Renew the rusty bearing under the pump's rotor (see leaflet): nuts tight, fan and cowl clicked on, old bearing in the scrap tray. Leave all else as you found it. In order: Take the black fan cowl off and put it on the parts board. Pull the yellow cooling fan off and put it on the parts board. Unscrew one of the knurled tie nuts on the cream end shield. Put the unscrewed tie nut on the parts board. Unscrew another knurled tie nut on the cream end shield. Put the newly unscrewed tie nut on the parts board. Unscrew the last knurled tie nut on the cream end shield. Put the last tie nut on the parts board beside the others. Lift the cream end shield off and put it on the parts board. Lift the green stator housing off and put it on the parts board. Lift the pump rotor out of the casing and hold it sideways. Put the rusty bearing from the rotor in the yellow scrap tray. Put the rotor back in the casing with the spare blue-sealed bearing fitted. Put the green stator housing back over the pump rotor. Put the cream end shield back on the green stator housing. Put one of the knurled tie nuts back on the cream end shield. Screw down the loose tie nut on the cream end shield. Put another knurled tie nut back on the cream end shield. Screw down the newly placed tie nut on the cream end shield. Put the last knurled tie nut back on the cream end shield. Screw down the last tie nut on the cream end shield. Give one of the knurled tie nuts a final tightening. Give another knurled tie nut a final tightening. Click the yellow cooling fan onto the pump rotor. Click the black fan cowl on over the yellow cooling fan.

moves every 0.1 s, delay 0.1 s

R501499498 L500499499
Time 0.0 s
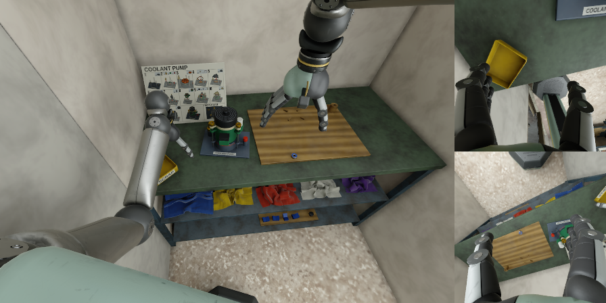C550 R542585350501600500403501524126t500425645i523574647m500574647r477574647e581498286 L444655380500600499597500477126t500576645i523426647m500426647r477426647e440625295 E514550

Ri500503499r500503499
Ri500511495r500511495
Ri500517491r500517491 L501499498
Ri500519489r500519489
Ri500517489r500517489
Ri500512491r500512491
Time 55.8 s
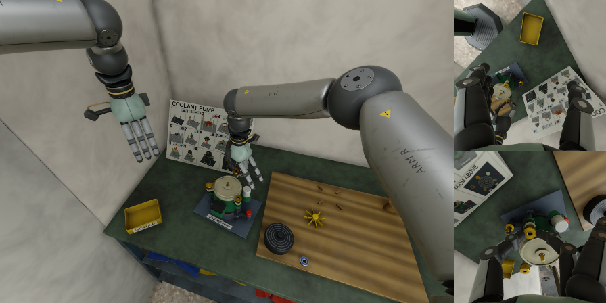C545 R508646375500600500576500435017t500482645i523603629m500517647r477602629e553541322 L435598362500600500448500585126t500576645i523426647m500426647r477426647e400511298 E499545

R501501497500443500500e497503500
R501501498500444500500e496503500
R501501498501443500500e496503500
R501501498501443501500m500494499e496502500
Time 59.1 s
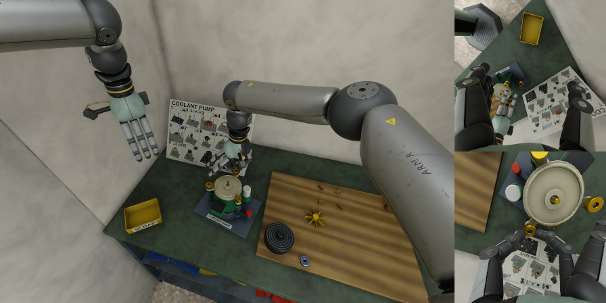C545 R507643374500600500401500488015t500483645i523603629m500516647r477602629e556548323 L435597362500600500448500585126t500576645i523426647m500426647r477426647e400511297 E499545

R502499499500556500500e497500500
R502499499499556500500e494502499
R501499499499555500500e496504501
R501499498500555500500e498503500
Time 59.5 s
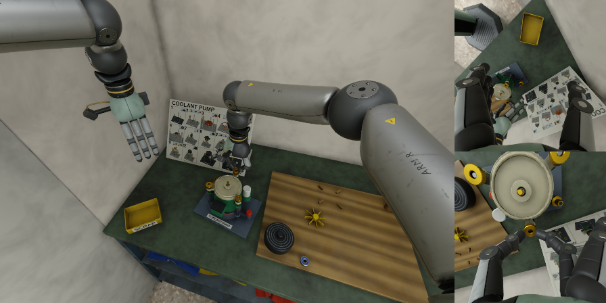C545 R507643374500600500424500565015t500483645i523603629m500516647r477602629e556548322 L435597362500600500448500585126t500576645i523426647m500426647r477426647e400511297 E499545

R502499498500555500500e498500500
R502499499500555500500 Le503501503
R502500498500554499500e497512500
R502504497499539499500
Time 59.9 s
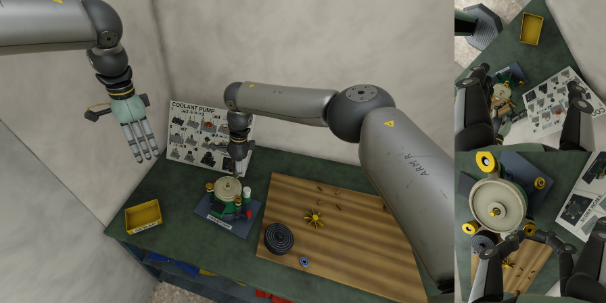C545 R507644375500600500497500600015t500483645i523603629m500516647r477602629e556550323 L435598362500600500448500585126t500576645i523426647m500426647r477426647e400511298 E499545

R500505499
R501507498500487501500
R501503498501461501500
R501502498501447500500e493488500
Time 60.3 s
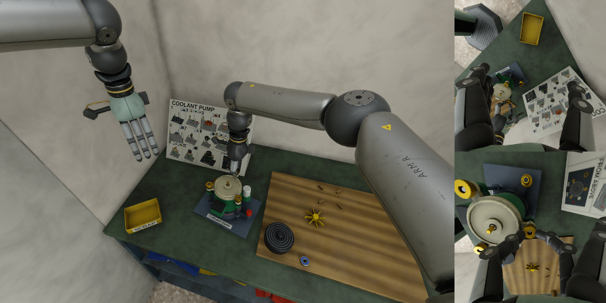C545 R507645374500600500523500597016t500483644i523603629m500516647r477602629e556552323 L435597362500600500448500585126t500576645i523426647m500426647r477426647e400511297 E499545

R500502498500443500500t500500501
R500502498500444500500
R500501498500444501500t500499501
R500501498500443501500m500498500
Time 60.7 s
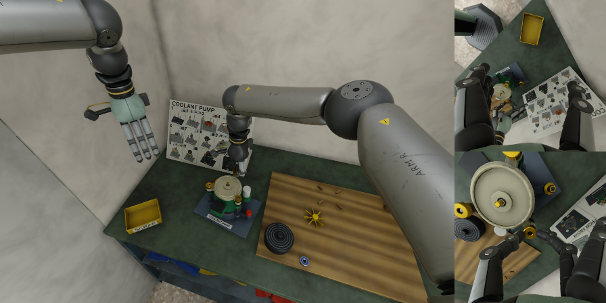C545 R507646375500600500446500584017t500482645i523603629m500517647r477602629e554547323 L435598362500600500448500585126t500576645i523426647m500426647r477426647e400511298 E499545

R500502498501443501500
R501502498501443501500
R501502497500444500500m500497499e495496499
R501501498500443500500t500501500e497502500
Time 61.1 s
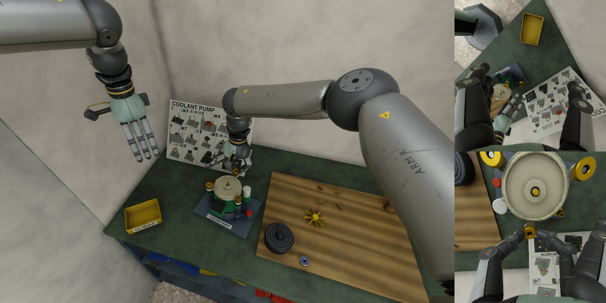C545 R507645375500600500401500517018t500482645i523603629m500517647r477602629e553542322 L435597362500600500448500585126t500576645i523426647m500426647r477426647e400511298 E499545

R501501498500443501500e498502500
R501502498500444501500e497502500
R501501497501444500500m500497499e497503500
R501501497501443500500e496502500
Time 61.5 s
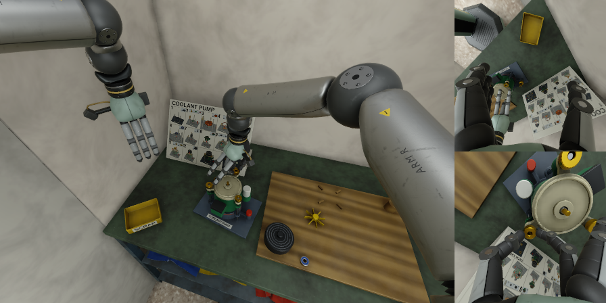C545 R508645374500600500421500439018t500482645i523603629m500517647r477602629e553540322 L435597362500600500448500585126t500576645i523426647m500426647r477426647e400511298 E499545

R501502498500444501500t500502500e499505501
R501502498500444501500e498506501
R501502497500444500500m500496499e496503500
R501501497500443500500e496504500
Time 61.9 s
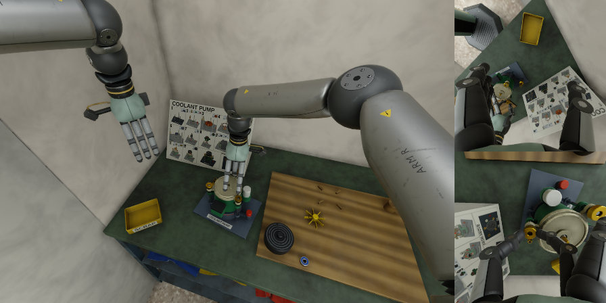C545 R508645374500600500492500400018t500482645i523603629m500517647r477602629e553541322 L435597362500600500448500585126t500576645i523426647m500426647r477426647e400511298 E499545

R501501497500443500500e496504500
R501502498500444500500e496502500
R501502498500444500500e495503500
R501501497500444500500t500503500e497505501
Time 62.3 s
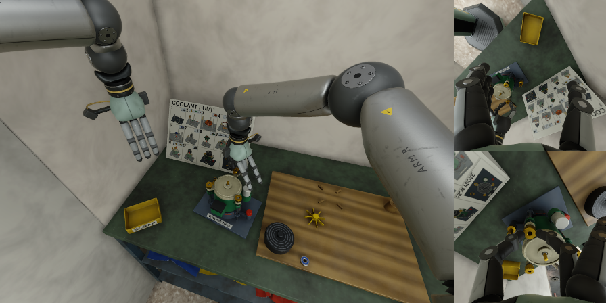C545 R508645374500600501569500427017t500482645i523603629m500517647r477602629e553540322 L435597362500600500448500585126t500576645i523426647m500426647r477426647e400511297 E499545

R501501497500443500500e497503500
R501502498500443501500m500495499e496503500
R501502498500444500500t500503499e495503500
R501502498500443500500
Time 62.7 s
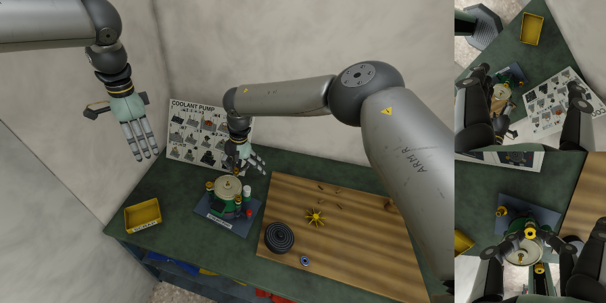C545 R508644374500600500600500502017t500482645i523603629m500517647r477602629e553539322 L435597362500600500448500585126t500576645i523426647m500426647r477426647e400511297 E499545

R501502498500444500500m500495498
R501498498500460500500
R501494497500482500500
R501494498
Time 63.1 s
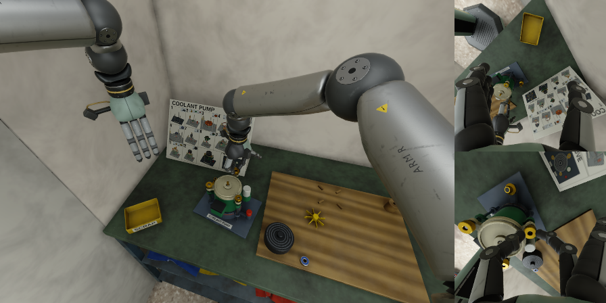C545 R508644375500600500573500568016t500482645i523603629m500516647r477602629e550536321 L435597362500600500448500585126t500576645i523426647m500426647r477426647e400511298 E499545

Rt500500499
Rt500499500m500499500
R501498498t500498500m500503501
hold
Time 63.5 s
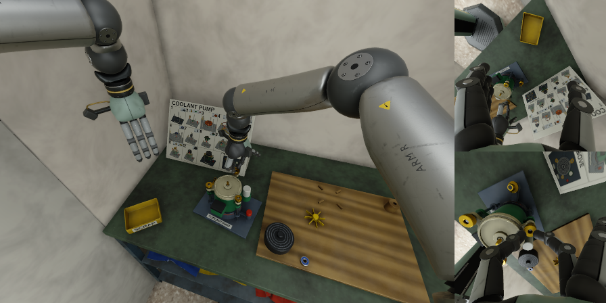C545 R508643374500600500570500571011t500484644i523603629m500512645r477602629e550535320 L435597362500600500448500585126t500576645i523426647m500426647r477426647e400511297 E499545

R502499499500516500500m500503501
R502499498500538500500
R502499498500551500500
R502499498500554500500
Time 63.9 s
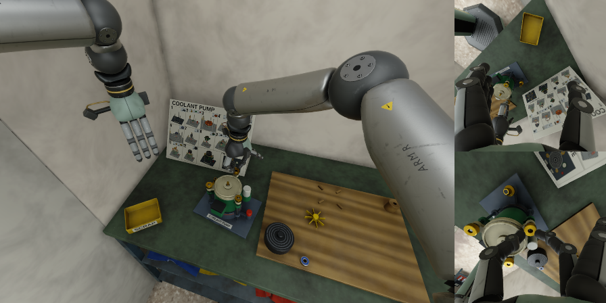C545 R508643374500600500587500550015t500483645i523603629m500515646r477602629e552536321 L435597362500600500448500585126t500576645i523426647m500426647r477426647e400511297 E499545

R502499498500553500500
R502499498499555500500
R501500498499555500500
R500500498500554500500
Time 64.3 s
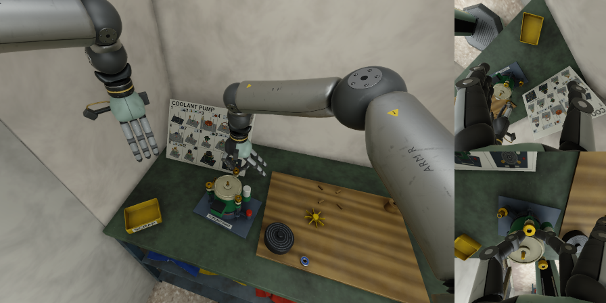C545 R508642374500600500596500471015t500482645i523603629m500515646r477602629e555543322 L435597362500600500448500585126t500576645i523426647m500426647r477426647e400511297 E499545

R501499498500554499500
R501499498499554499500e495509501
R501499498499554500500e495502500
R500499498500554500500e496498500
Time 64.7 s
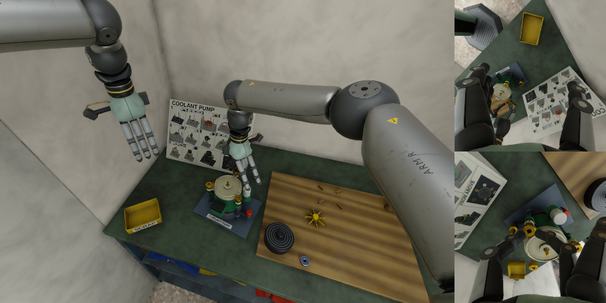C545 R508643374500600500544500410015t500482645i523603629m500515646r477602629e556548322 L435597362500600500448500585126t500576645i523426647m500426647r477426647e400511297 E499545

R500499498500555500500
R500499498500554500500e497504500
R502500499499554500500e495499500
R501499499499554500500
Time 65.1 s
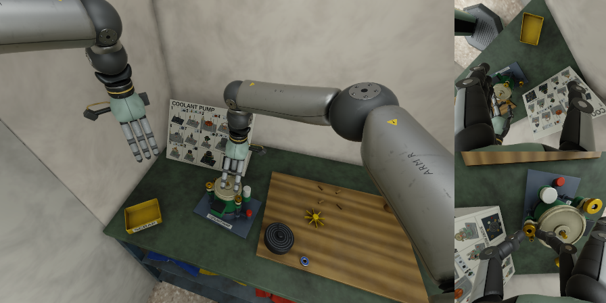C545 R507643374500600500465500406015t500482645i523603629m500515646r477602629e557548323 L435597362500600500448500585126t500576645i523426647m500426647r477426647e400511297 E499545

R500499499500555500500e496502500
R501500498500554499500e495499500
R501498499500553499500e494501500
R501499499499554500500e495505500
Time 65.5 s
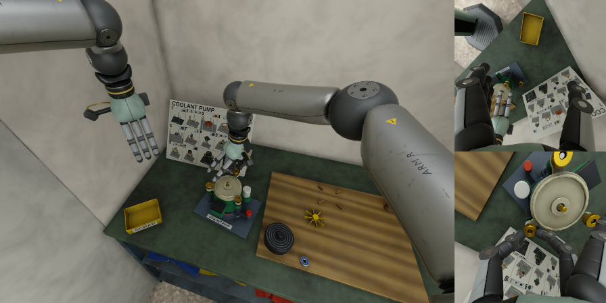C545 R507643374500600500407500462015t500482645i523603629m500515646r477602629e556547322 L435597362500600500448500585126t500576645i523426647m500426647r477426647e400511297 E499545

R501499499499554500500e496501501
R502500498500554500500e496501500
R501499499500554500500e497501500 Le503501503
R502500499500553500500e496502499
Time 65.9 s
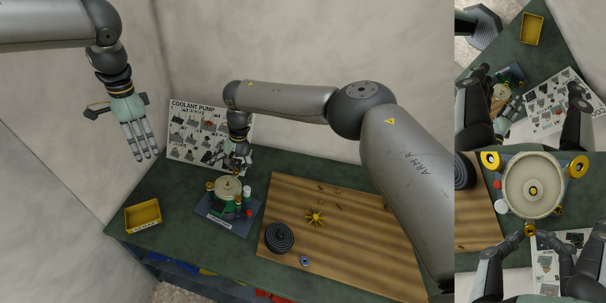C545 R507644374500600500409500542015t500482645i523603629m500515646r477602629e556549322 L435598362500600500448500585126t500576645i523426647m500426647r477426647e400511297 E499545

R501503498500538500500
R501505499
R502508497500487500500e493499499
R501503498500462500500e493491500
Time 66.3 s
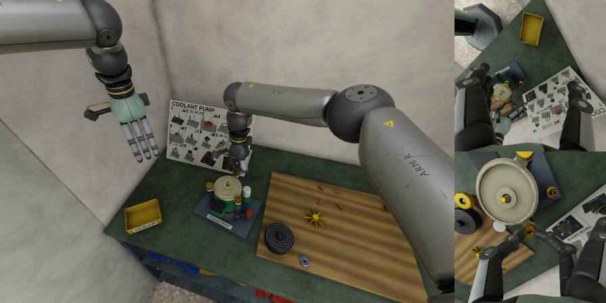C545 R507645374500600500444500583015t500482645i523603629m500515646r477602629e556550323 L435598362500600500448500585126t500576645i523426647m500426647r477426647e400511297 E499545

R501501498500448500500
R500501497500445500500
R500501497500445500500
R501501497501444501500m500500501
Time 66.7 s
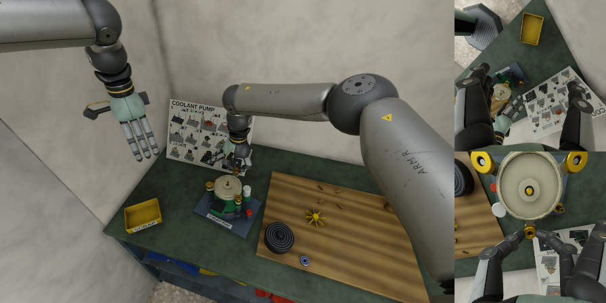C545 R507644374500600500405500530016t500482645i523603629m500516646r477602629e554544322 L435597362500600500448500585126t500576645i523426647m500426647r477426647e400511298 E499545

R501501497501444501500t500501501
R501501498500445500500e492497499
R501501498500445500500e494504500
R501501498500444500500e498507501
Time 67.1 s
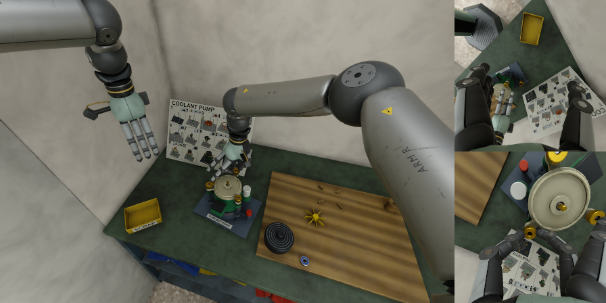C545 R508644374500600500413500451018t500482645i523603629m500517647r477602629e553540322 L435597362500600500448500585126t500576645i523426647m500426647r477426647e400511298 E499545

R501502498500444500500e498506501
R500502498500444501500t500502500e496502500
R500502497500445501500m500498499e497502500
R500501497501444500500e498503500
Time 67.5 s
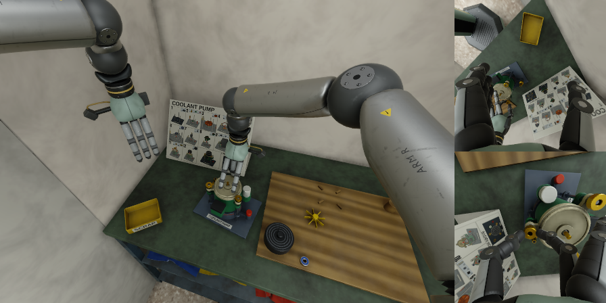C545 R508644374500600500476500403018t500482645i523603629m500517647r477602629e553540322 L435597362500600500448500585126t500576645i523426647m500426647r477426647e400511298 E499545

R500502497501444500500t500502499e497502500
R500502497500444500500m500498499e498505501
R501501497500445500500e497506501
R501501497500444500500m500497499e496504500
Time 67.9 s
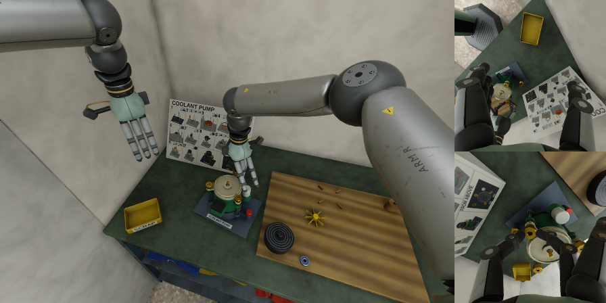C545 R508645374500600501555501416017t500482645i523603629m500517647r477602629e553540322 L435597362500600500448500585126t500576645i523426647m500426647r477426647e400511297 E499545

R501501497500444500500e496503500
R501501497500444500500e495502500
R501501497500444500500e497505501
R501501497500444500500
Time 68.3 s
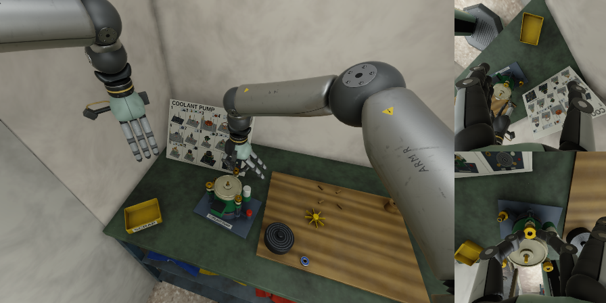C545 R508644374500600501599500483017t500482645i523603629m500517647r477602629e553540322 L435597362500600500448500585126t500576645i523426647m500426647r477426647e400511297 E499545

R501502498500444500500m500496499
R501501497500445500500
R501501498500461500500
R501501498500482500500
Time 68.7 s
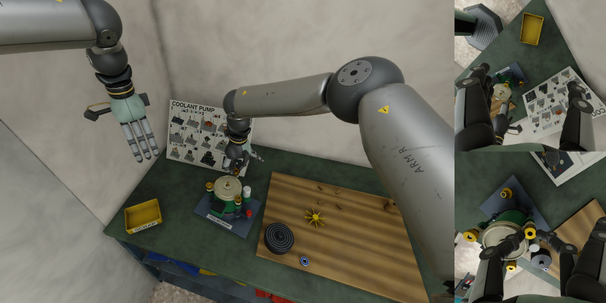C545 R508645375500600500580500560017t500482645i523603629m500517647r477602629e551537321 L435598362500600500448500585126t500576645i523426647m500426647r477426647e400511298 E499545

hold
hold
R501499499500500500500
Rm500495499
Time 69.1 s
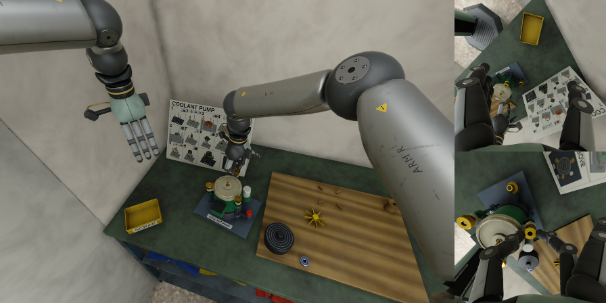C545 R508645375500600500570500571017t500482645i523603629m500517647r477602629e550536321 L435598362500600500448500585126t500576645i523426647m500426647r477426647e400511298 E499545

hold
Rt500502499
hold
R501499499
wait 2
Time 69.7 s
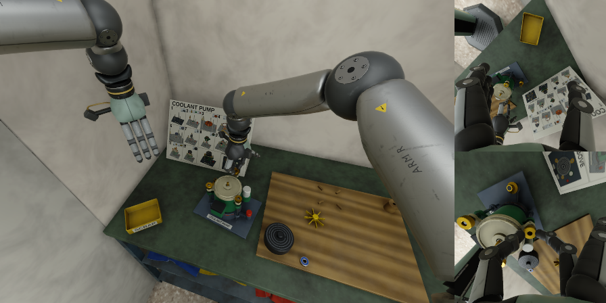C545 R508645375500600500570500571016t500482645i523603629m500516647r477602629e550536321 L435598362500600500448500585126t500576645i523426647m500426647r477426647e400511298 E499545

Rt500503500
R501500498t500499500m500499500
R501501497t500495500m500504500
R501502497500499500500t500493500m500506500
Rt500493500m500506500
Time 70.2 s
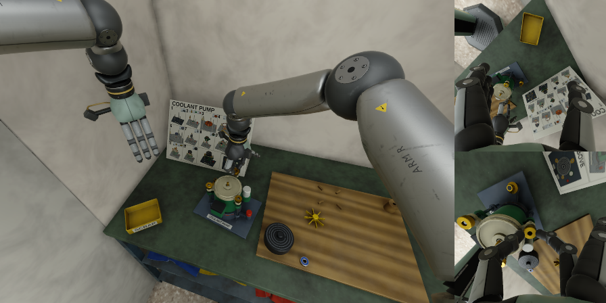C545 R508645374500600500570500571020t500480645i523603629m500518647r477602629e550536321 L435598362500600500448500585126t500576645i523426647m500426647r477426647e400511297 E499545

Rt500496500m500505500
hold
Rm500501500
hold
R502498498
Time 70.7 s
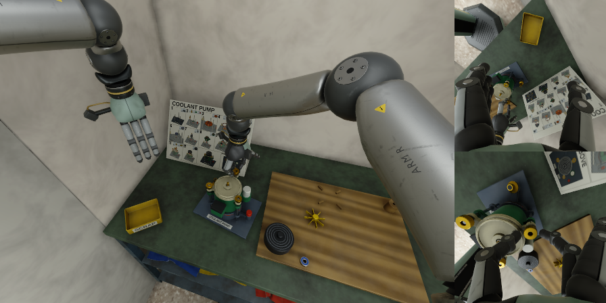C545 R508645374500600500570500572030t500475645i523603629m500523647r477602629e550536321 L435598362500600500448500585126t500576645i523426647m500426647r477426647e400511297 E499545

R502496499
R501495499500508501500
R501496498500526500500
R502498498500542500500e507520504
